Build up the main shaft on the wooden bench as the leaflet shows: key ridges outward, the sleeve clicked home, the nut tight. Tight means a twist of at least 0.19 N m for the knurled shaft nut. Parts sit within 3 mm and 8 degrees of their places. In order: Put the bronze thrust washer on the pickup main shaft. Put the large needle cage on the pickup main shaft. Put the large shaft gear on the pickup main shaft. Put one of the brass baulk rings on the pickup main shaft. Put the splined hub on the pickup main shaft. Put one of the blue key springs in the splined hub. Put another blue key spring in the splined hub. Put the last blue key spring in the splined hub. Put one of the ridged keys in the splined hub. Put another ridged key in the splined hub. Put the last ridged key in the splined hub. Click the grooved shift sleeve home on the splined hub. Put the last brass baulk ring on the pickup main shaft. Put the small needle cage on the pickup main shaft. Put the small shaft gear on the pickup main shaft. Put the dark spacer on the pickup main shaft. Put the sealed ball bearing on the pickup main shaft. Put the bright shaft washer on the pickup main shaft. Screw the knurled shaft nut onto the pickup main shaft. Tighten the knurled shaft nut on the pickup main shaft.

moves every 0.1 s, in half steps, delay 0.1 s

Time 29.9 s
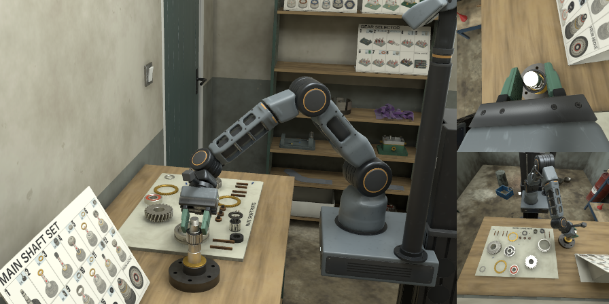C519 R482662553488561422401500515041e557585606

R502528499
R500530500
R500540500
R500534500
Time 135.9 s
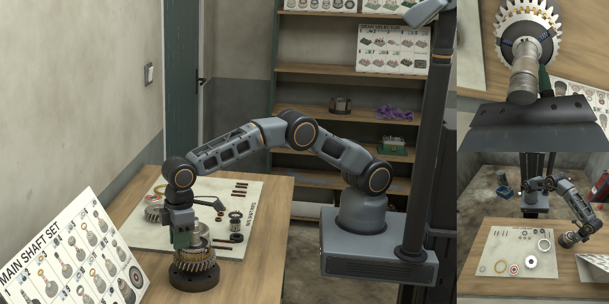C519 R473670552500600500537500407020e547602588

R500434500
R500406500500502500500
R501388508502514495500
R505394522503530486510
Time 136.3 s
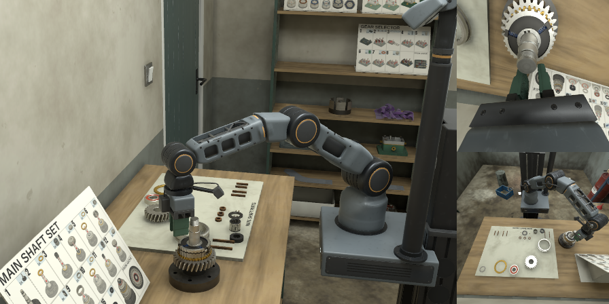C519 R473658552500600500536500407020e548600589

R510440552504554477500
R514492578504572468500
R515522585500582463500
R513530575493584462500
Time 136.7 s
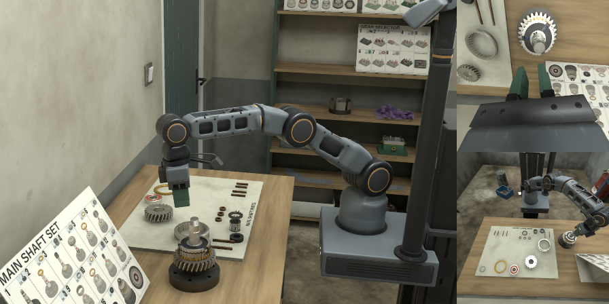C519 R475645562515599500502499400025e546601593

R512534562488586464500
R510534556484586466500
R508534553478586468500
R504536552474586472500
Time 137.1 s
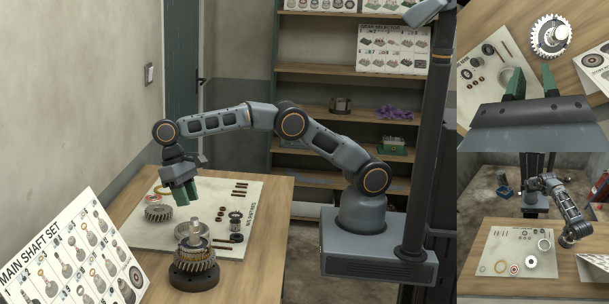C519 R477652575533591476444499417030e543600604

R502538553469584478500
R501542556467584483500
R499548561467584487500
R498556565467580494500
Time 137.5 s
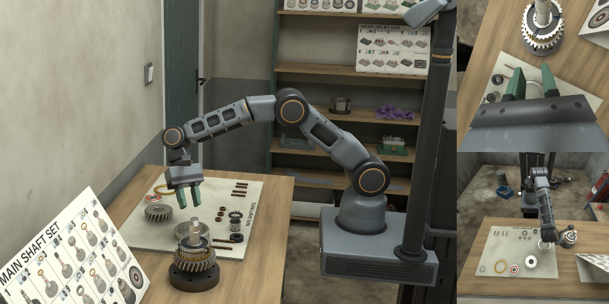C519 R478660586522577440406499465030e547593617

R499566567473564498500
R500570565481544501500
R500560543490524502500
R501540519
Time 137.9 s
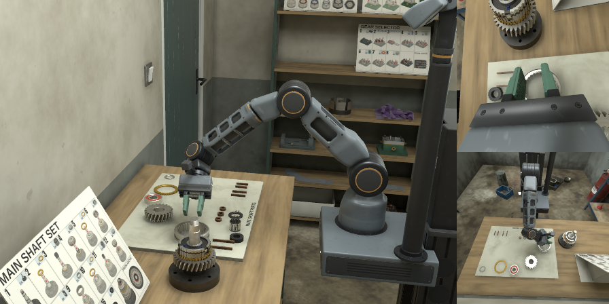C519 R478673600491562422401500512030e549591627

R501520504
R501508502
hold
R500500500
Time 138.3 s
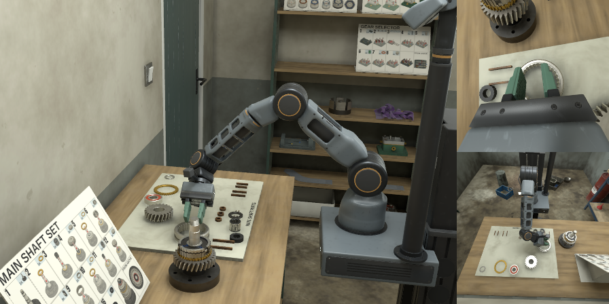C519 R478678602487561422401500516030e548593629

hold
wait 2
R494514502500500500520
R491528504
R493536503
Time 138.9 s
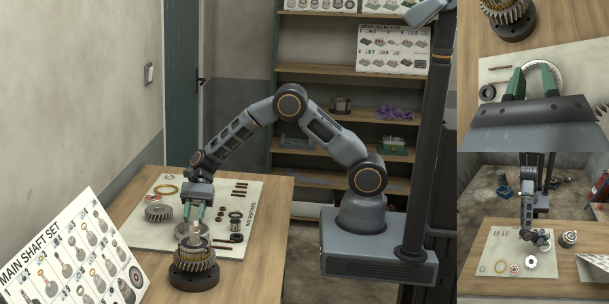C519 R478679603487561422401499516030e547594629

R498530501
R500518500
R500508500
hold
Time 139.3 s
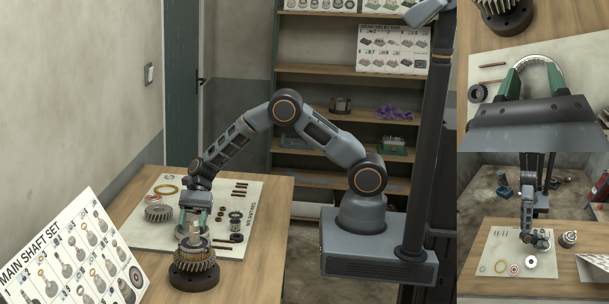C519 R477685603488561422401500516050e544598630

hold
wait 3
R500502500501500497530
hold
R500502500500500500500
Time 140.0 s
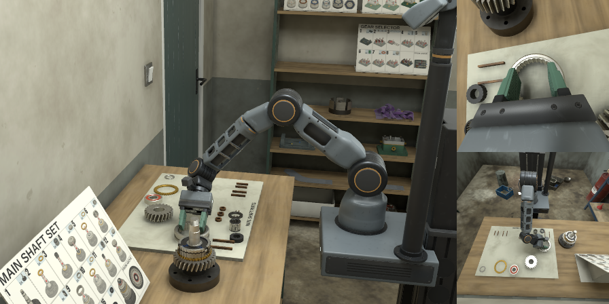C519 R477686603488562422401500516050e544598630

hold
hold
hold
hold
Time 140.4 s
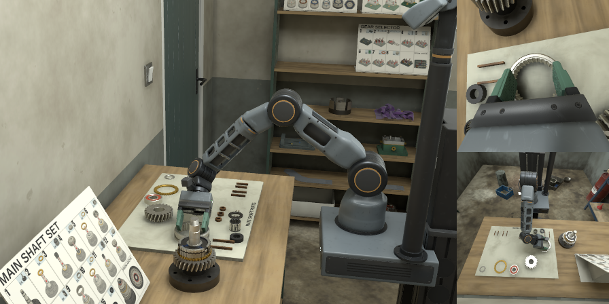C519 R477686603488562422401500516066e544598630

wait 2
R500498500
R500488500
R499470498
R501438487
R502414473
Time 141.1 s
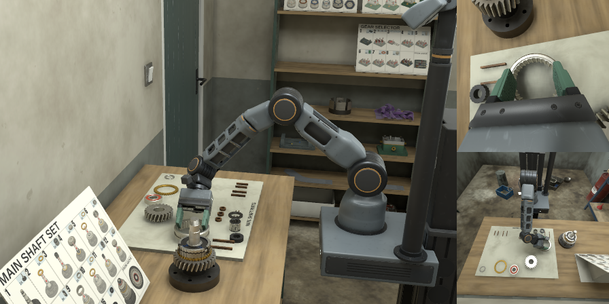C519 R477682602488562422401500516067e545597629

R506400450
R506396435
R508396423
R508400419
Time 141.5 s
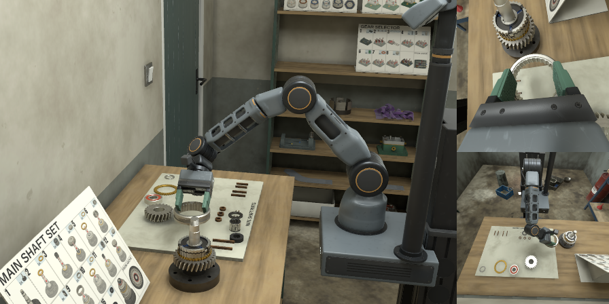C519 R478662592488562422401500516067e553587624

R510406412
R510412407
R510418401
R509428399
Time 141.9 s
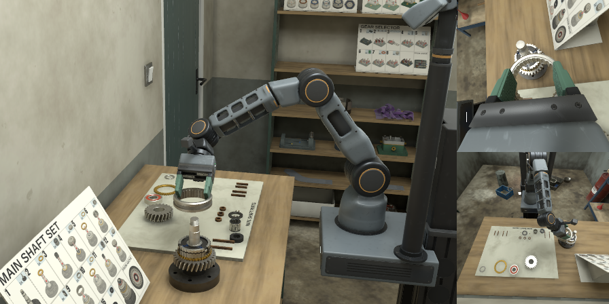C519 R480644573488562422401500516067e562580616

R510462403
R510496418
R506518450
R501522482
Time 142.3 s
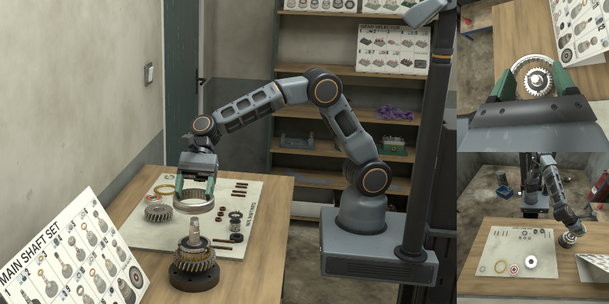C519 R481638554488562422401500516067e565578609

R500518500
hold
R501500502
hold
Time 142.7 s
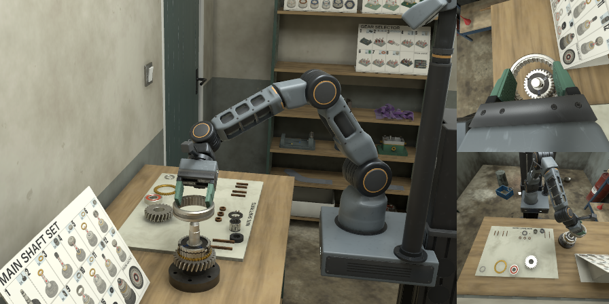C519 R481641553488562422401500516067e564579608

hold
hold
R501498502
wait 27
R501512502
R502532499500502500500
R502560499500506500500
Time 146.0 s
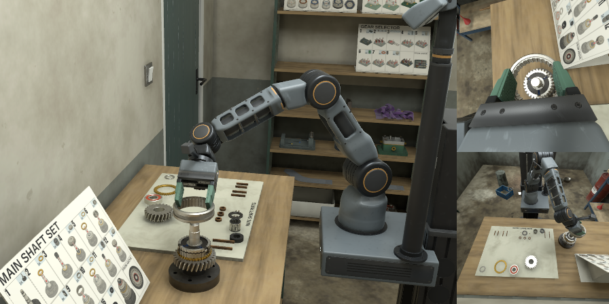C519 R482643553488562422401500516067e564579608

R504578499500506500500
R504578500
R503564501500502500500
R501544502
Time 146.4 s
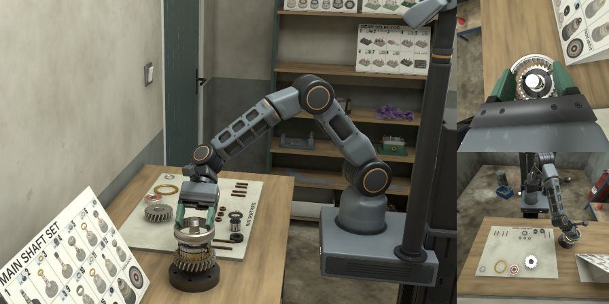C519 R482659552485562423402500519067e559582607

R501530502
R501522502
R503520501
R501512502
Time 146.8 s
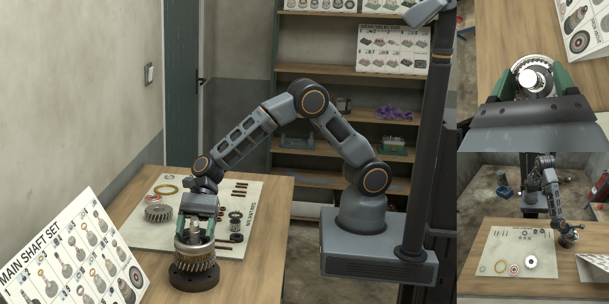C519 R482666552485562423402500519067e556585606

hold
hold
R500500500
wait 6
R500500500500500500490
R500500500500500500490
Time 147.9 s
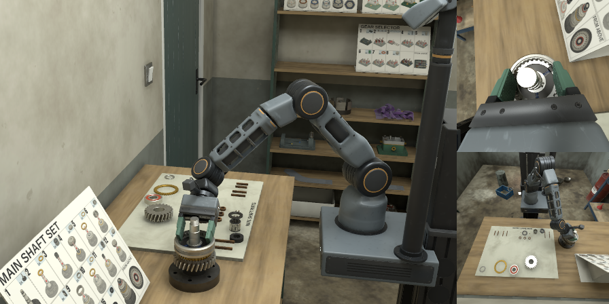C519 R482667553485562423402500519067e555586606

R500500500500500500490
R500500500500500500490
R501500502500500500493
hold
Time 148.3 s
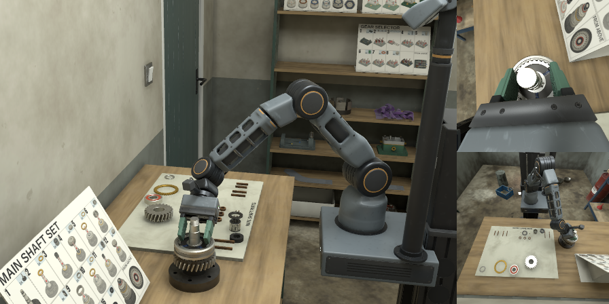C519 R482667553485562423402500519057e555586606

hold
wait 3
R500492500
R500484500
R500478500
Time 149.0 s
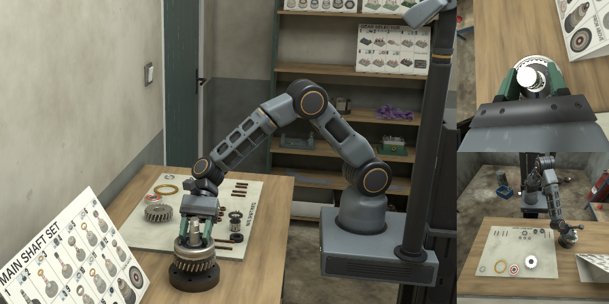C519 R482666553485562423402500519050e556585606

R501480502500500500540
R501488502500500500540
R500496500500500500540
R500500500500500500540
